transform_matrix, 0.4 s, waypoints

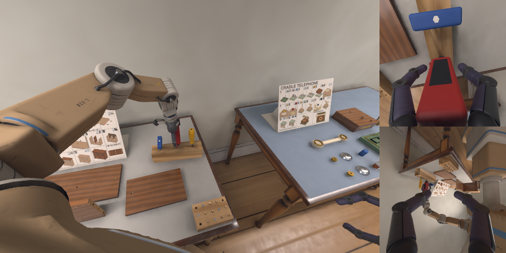R 399 -279 272, -11 84 -53, -99 -13 0, 47, tips 0 -32 146, 0 31 146. L 507 343 140, 6 -5 -100, 86 51 3, 64, tips 0 40 146, 0 -41 146. Base. Head 28 44. Camera 90 38 726, 63 34 -70, 47 -88 0
right matrix: 0.069 -0.992 -0.105 0.399 -0.528 -0.126 0.840 -0.279 -0.846 -0.002 -0.532 0.272; gripper: 0.047; thumb: 0.000 -0.032 0.146; index: 0.000 0.031 0.146
left matrix: -0.512 0.857 0.059 0.507 0.856 0.515 -0.049 0.343 -0.073 0.025 -0.997 0.140; gripper: 0.064; thumb: 0.000 0.040 0.146; index: 0.000 -0.041 0.146
base: 0.000 0.000 0.000
head: 0.488 0.767

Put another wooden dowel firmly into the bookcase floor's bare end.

right matrix: 0.068 -0.992 -0.105 0.399 -0.529 -0.125 0.839 -0.278 -0.846 -0.002 -0.533 0.276; thumb: 0.000 -0.032 0.145
left matrix: -0.512 0.857 0.059 0.506 0.856 0.515 -0.049 0.342 -0.073 0.025 -0.997 0.147; gripper: 0.065; thumb: 0.000 0.041 0.146; index: 0.000 -0.042 0.146
